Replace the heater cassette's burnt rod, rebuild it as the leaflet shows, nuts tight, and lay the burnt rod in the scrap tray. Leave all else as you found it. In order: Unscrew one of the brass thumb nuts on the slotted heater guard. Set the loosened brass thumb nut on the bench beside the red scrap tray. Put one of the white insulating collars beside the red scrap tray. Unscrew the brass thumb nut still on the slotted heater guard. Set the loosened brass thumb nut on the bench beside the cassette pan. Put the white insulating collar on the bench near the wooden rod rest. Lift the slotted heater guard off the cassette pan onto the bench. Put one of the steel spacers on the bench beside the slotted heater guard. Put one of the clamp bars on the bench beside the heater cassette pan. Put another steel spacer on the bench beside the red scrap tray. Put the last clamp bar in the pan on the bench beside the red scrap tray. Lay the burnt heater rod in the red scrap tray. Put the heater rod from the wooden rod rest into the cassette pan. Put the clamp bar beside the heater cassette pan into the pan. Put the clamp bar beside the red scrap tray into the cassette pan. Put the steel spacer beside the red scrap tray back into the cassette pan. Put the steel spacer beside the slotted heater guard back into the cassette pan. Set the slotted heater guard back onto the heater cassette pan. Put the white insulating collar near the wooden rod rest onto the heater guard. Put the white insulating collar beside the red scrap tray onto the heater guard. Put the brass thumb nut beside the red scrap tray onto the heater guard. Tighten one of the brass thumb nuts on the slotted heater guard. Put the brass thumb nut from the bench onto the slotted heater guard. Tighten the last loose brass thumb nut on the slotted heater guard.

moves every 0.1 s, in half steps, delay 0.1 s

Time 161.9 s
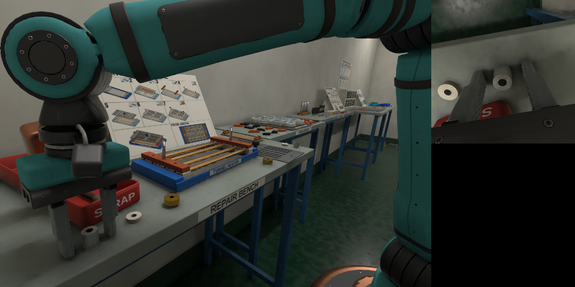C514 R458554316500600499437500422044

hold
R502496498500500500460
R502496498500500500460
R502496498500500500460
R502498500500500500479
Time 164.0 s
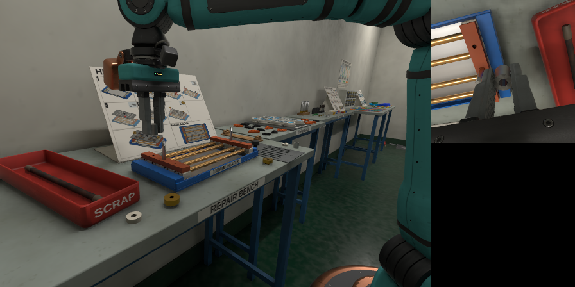C514 R468525367500600498437499422019

hold
R504498511502500500500
hold
hold
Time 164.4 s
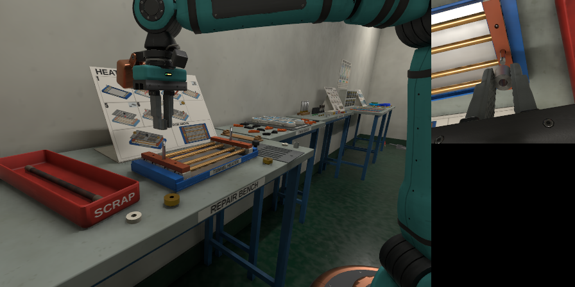C514 R470525376500600499437500422019

hold
R502518498
R502538500
R502546500
R502544500
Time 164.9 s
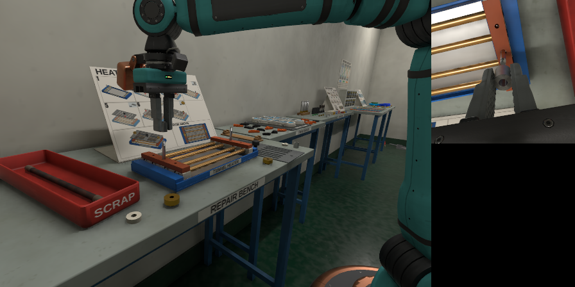C514 R470527376500600500437500422019

R502550498
R502560498
R502562498
R502554498
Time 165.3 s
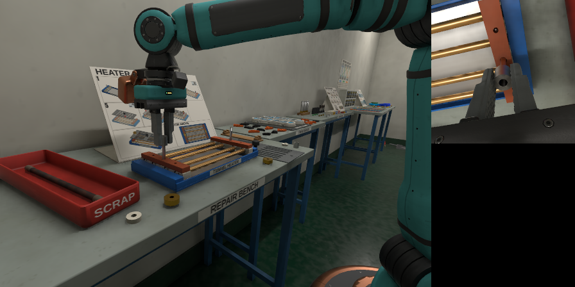C514 R470536376500600500437500422019

R502534500
hold
hold
hold
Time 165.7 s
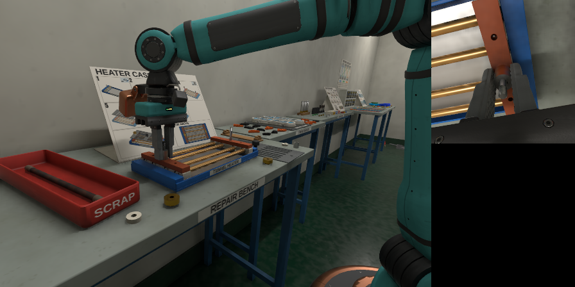C514 R470543376500600500437500422019

R502492498500500500525
R502478498
R502448498
R504418501
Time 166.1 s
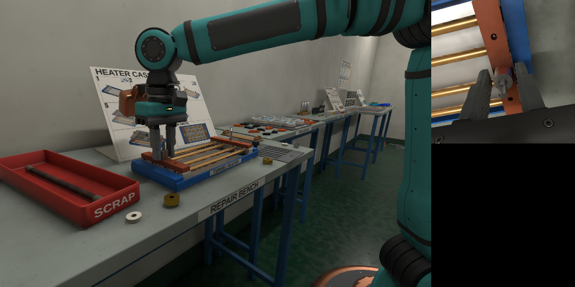C514 R470542376500600499437500422040

R511414504
R524428514
R553452536
R585472560
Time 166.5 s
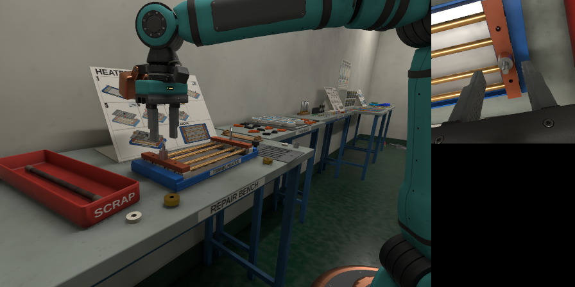C514 R471530376500600499437500422044

R616484579
R634494591
R641498596
R643500598
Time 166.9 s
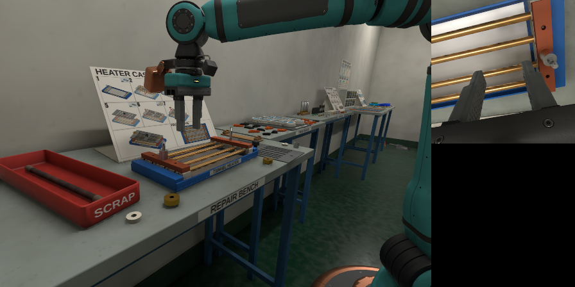C514 R486527388500600499437499422044

R643500598
R645500599
R645498601
R645498601
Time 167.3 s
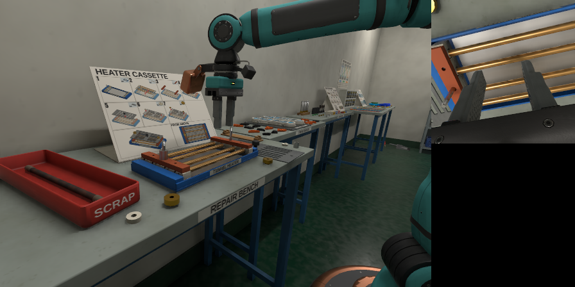C514 R508527404500600499437499422044

R645498601
R645500599
R645500599
R645500601
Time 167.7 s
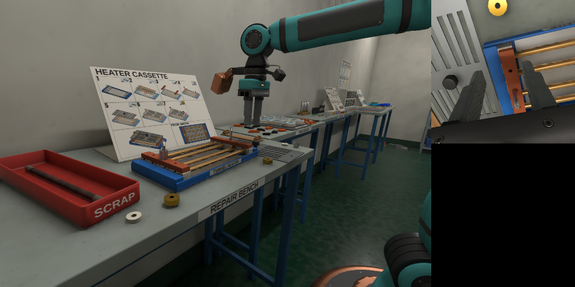C514 R531527421500600499437499422044

R645498601
R645500601
R645500599
R641506598
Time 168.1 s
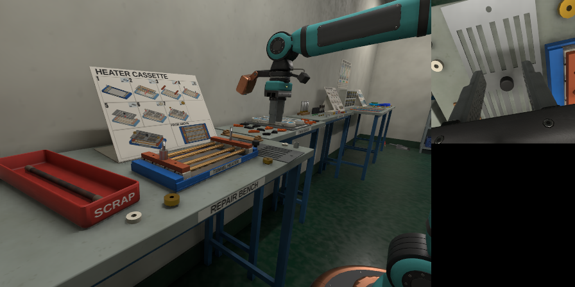C514 R554528437499600499437499422044

R627530587
R607556574
R573574549
R544576528
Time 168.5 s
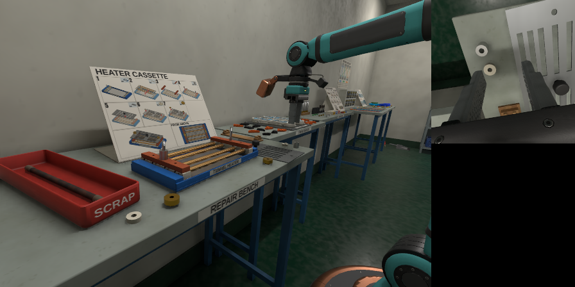C514 R574532452499600499437499422044

R518554511
hold
hold
hold
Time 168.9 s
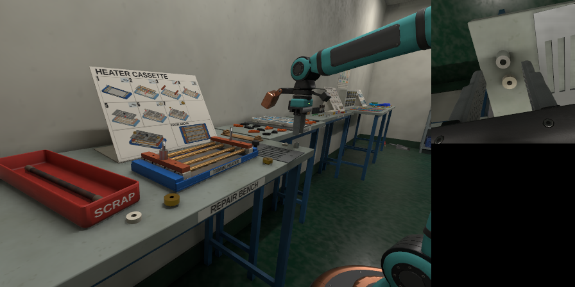C514 R579542456500600499437499422044

hold
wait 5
R500530500
R500558500
R500572498
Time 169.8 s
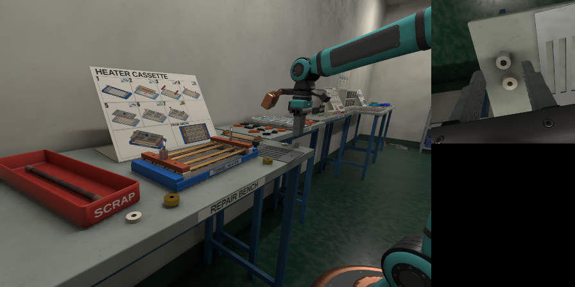C514 R579543456500600500437500422044

R500564498
R500540498
R500520498
hold
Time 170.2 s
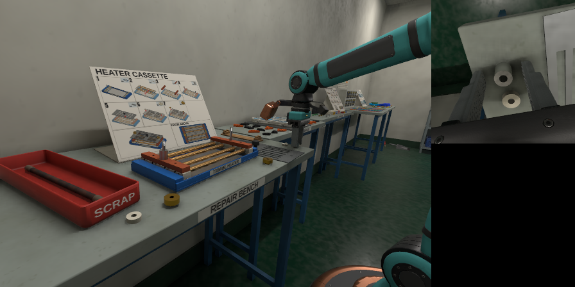C514 R579554456500600499437500422044

hold
hold
R500498498500500500460
R500498498500500500460
R500498498500500500460
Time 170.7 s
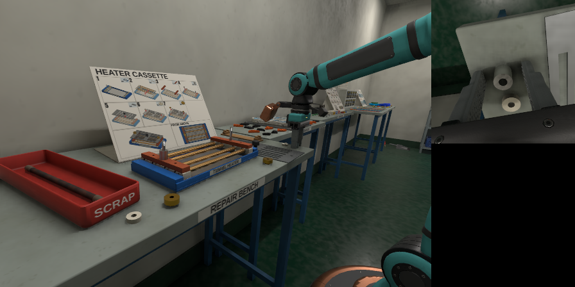C514 R579554456500600500437500422044

R500498498500500500477
hold
hold
R502486500
R502466500
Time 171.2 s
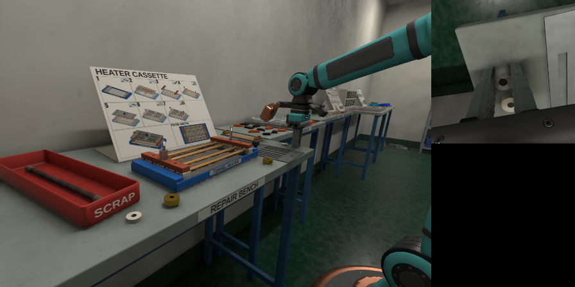C514 R579554456500600499437500422019

R500430498
R495394495
R477372490
R451370479
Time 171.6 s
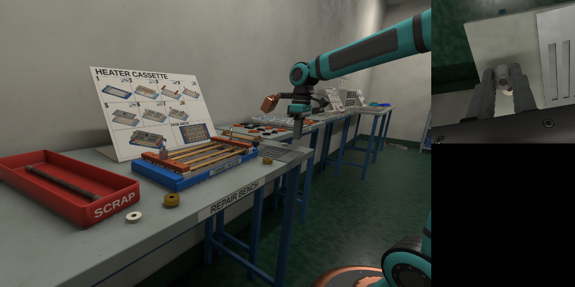C514 R579543456500600500437500422019

R416394467
R380432453
R356464442
R342484438
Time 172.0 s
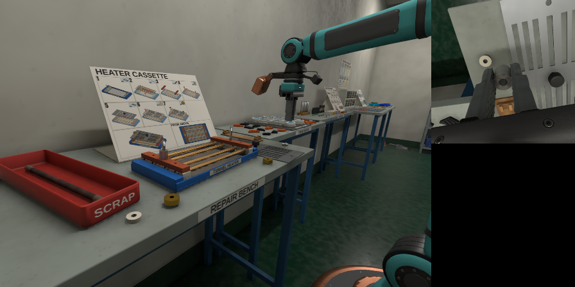C514 R565527451501600500437501422019

R337490435
R335492434
R337492435
R339492435
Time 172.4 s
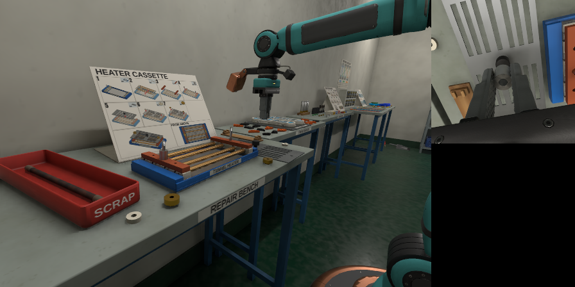C514 R539525441501600500437501422019

R354494440
R379494450
R415496463
hold
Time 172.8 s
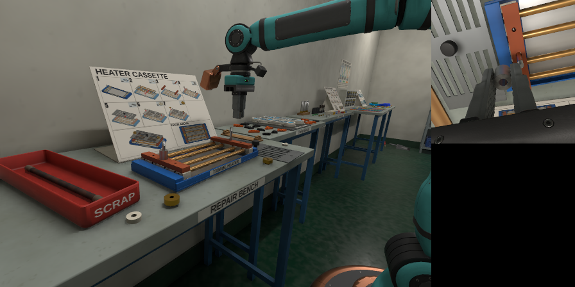C514 R517524431501600500437501422019

R482498489
R496498497
hold
hold
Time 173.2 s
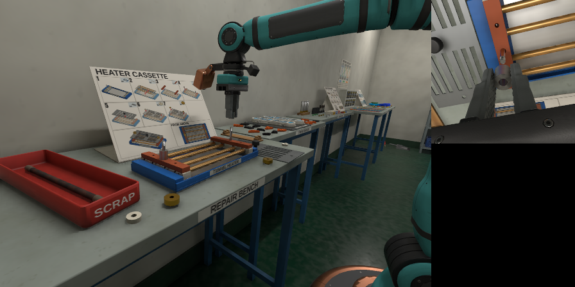C514 R513524429500600499437500422019

hold
hold
hold
R504498499
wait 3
R504518499
R504536499
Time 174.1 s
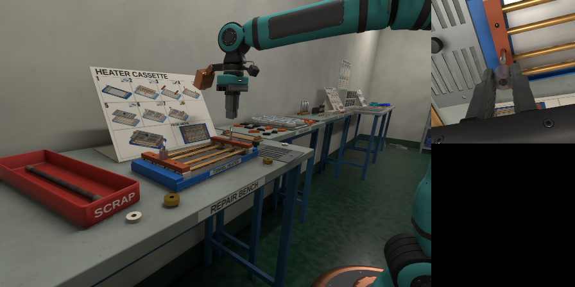C514 R513524429500600499437500422019

R504546499
R504544499
R502550498
R502558498
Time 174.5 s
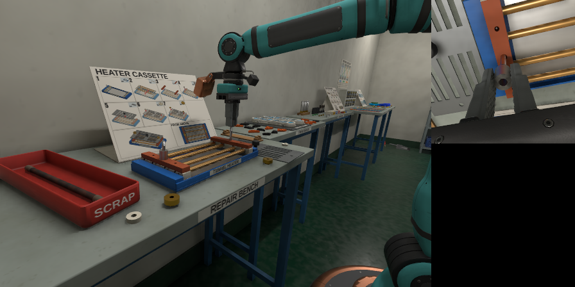C514 R513532429501600499437500422019

R502562500
R502554500
R504534499
R502516498
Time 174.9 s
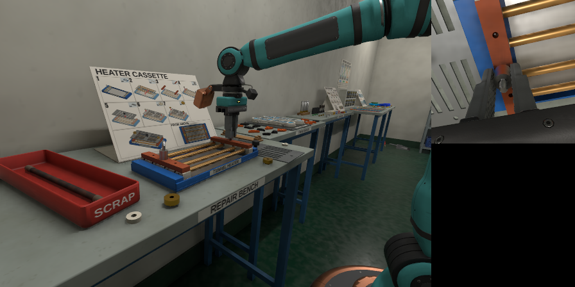C514 R513542430501600499437500422019

hold
hold
R502490498500500500525
R502478498
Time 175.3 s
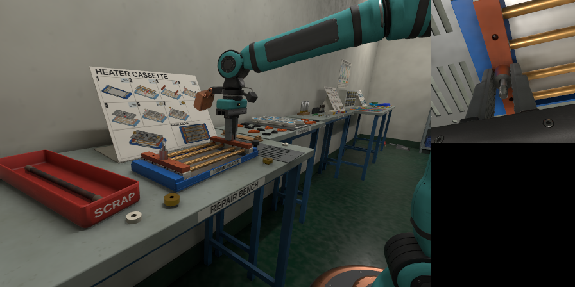C514 R513543430500600499437500422022

R502444498
R504416501
R511412506500506502500
R522426514500518500500
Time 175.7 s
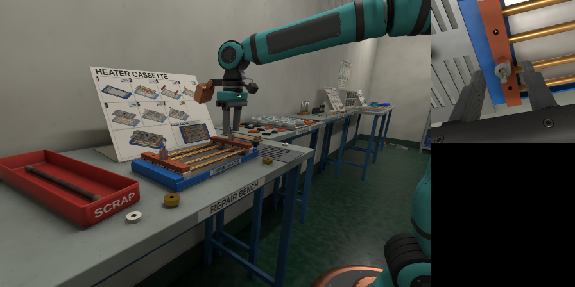C514 R513534430500600499437500422044

R540454527500548500500
R558476539500578500500
R571490549502602500500
R576498552502614500500
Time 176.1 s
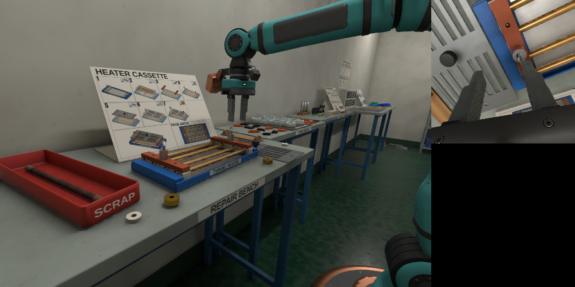C514 R519527434500600499418499443044

R578506554502620498500
R576516552500622498500
R569530547500622498500
R560546539500618500500
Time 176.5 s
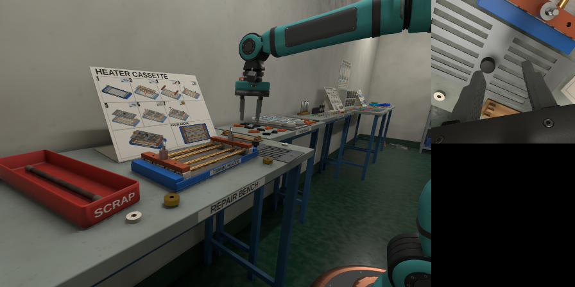C514 R531528443499600499400499506044

R544560528502602498500
R527564519502580498500
R515548509500550498500
hold
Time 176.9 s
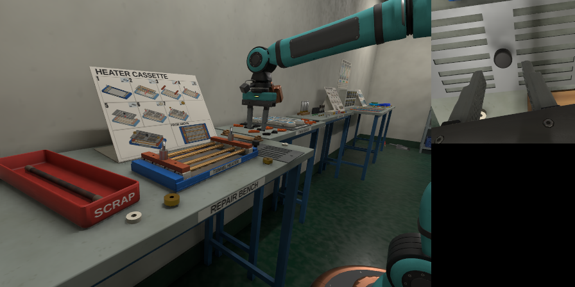C514 R538538448499600500419500558044

hold
hold
hold
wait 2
R500532500
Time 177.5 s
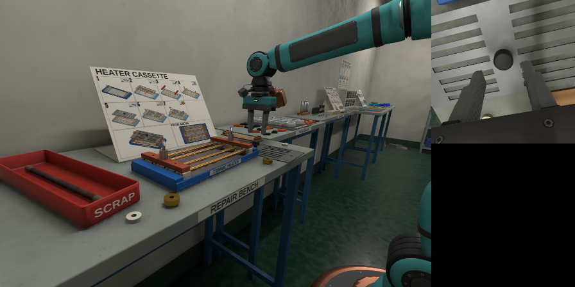C514 R538540448500600500423500563044

R500562500
R500578500
R502568498
R503542496
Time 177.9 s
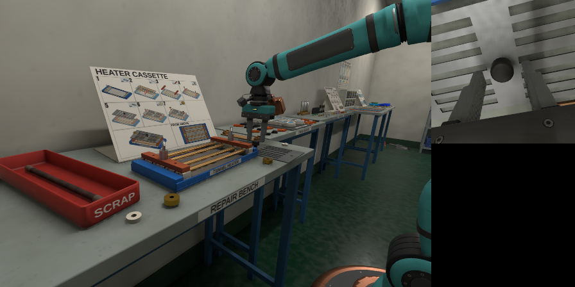C514 R538549449500600499422500563044

hold
hold
R502500500
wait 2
R502498498502500500460
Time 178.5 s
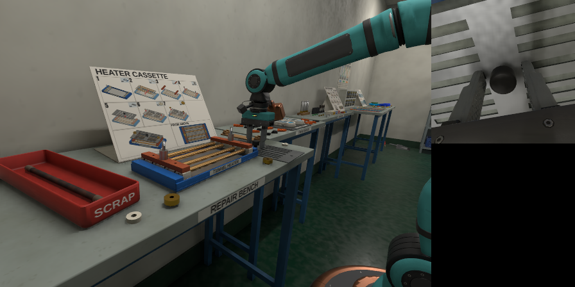C514 R538553448500600500422500563044

R500496498502500500460
R500496498500500500460
R500496498500500500490
R502486498500500500490
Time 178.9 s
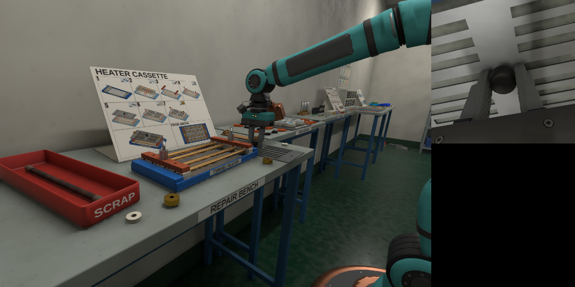C514 R538553448500600500422500563027

R502468498500500500490
R502436500
R502402500
R502378498
